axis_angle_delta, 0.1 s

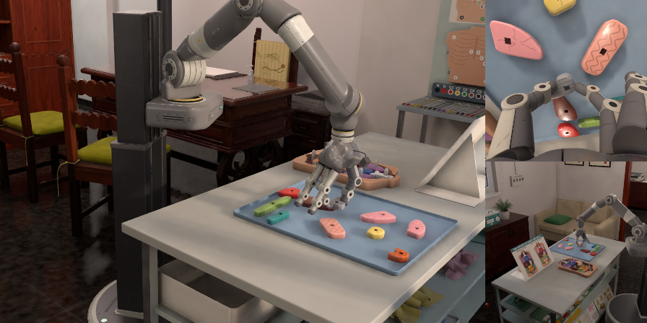R 597 -300 878, 1 0 -100, -74 -68 -1, 31, tips 0 -28 175, 30 111 168, 0 26 178, -30 111 168. Base. Camera 596 -1759 1450, -17 93 -31, 98 19 4

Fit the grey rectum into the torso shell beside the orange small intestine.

position: -0.8 3.9 2.7; rotation: 0.00 0.00 1.00 13.9; gripper: 1.6; thumb: 0.0 1.3 -0.5; index: 0.0 -0.8 0.5; middle: 0.0 -2.1 -0.7; ring: 0.0 -0.3 0.2
base: 0.0 0.0 0.0
